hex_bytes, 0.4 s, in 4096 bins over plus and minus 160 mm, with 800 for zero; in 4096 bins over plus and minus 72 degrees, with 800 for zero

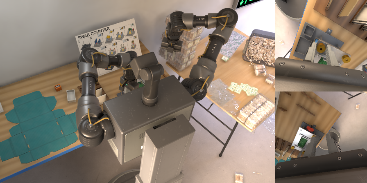R 252 1246 1302, 0 100 0, 96 0 -27, 29. L 27 1429 1168, 0 100 0, -71 0 71, 28. Base. Camera 1557, 4 77 64, 100 -5 0

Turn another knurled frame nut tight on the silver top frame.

800800800800800800BD07FC8018068008018A7FF9800800800
